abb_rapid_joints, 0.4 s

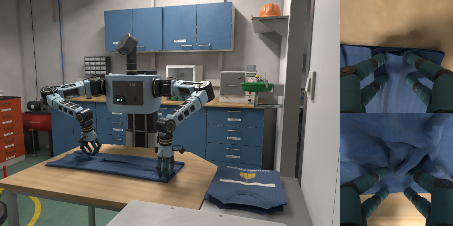R joints 80 47 -106 123 -95 77 -13, 303 -136 29, -24 0 -97, -2 -100 0, 23, tips 19 -20 131, 19 20 131, -19 20 131, -19 -20 131. L joints 94 64 -119 97 -92 64 32, 461 347 20, 0 0 -100, 100 -2 0, 28, tips 19 22 131, 19 -22 131, -19 -22 131, -19 22 131. Torso joints 710. Base. Camera 1624 729 493, -94 -29 -16, -30 95 0
T_ROB_R: MoveAbsJ [79.8,47.0,-105.9,122.8,-95.3,77.3,-13.0], vmax, fine, tool0;
T_ROB_R: g_MoveTo 23.4;
T_ROB_R: Set_thumb [18.7,-19.8,130.7];
T_ROB_R: Set_index [18.6,19.8,131.3];
T_ROB_R: Set_middle [-18.6,19.6,131.3];
T_ROB_R: Set_ring [-18.6,-20.1,130.9];
T_ROB_L: MoveAbsJ [93.5,64.0,-118.7,96.9,-91.7,64.4,31.9], vmax, fine, tool0;
T_ROB_L: g_MoveTo 27.7;
T_ROB_L: Set_thumb [18.5,21.9,131.4];
T_ROB_L: Set_index [18.6,-22.0,131.4];
T_ROB_L: Set_middle [-18.6,-22.1,130.9];
T_ROB_L: Set_ring [-18.6,21.9,130.9];
Set_torso [710.2];
Set_base [0.0,0.0,0.0];

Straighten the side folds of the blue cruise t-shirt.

T_ROB_R: MoveAbsJ [79.7,47.1,-105.9,122.9,-95.3,77.3,-12.9], vmax, fine, tool0;
T_ROB_R: g_MoveTo 18.8;
T_ROB_R: Set_thumb [18.7,-16.8,130.7];
T_ROB_R: Set_index [18.6,15.8,131.3];
T_ROB_R: Set_middle [-18.6,15.6,131.3];
T_ROB_R: Set_ring [-18.6,-17.1,130.9];
T_ROB_L: MoveAbsJ [93.5,64.1,-118.7,96.9,-91.8,64.3,32.0], vmax, fine, tool0;
T_ROB_L: g_MoveTo 22.3;
T_ROB_L: Set_thumb [18.5,17.9,130.3];
T_ROB_L: Set_index [18.6,-18.0,130.4];
T_ROB_L: Set_middle [-18.6,-19.1,130.9];
T_ROB_L: Set_ring [-18.6,18.9,130.9];
Set_base [-0.2,0.0,0.0];
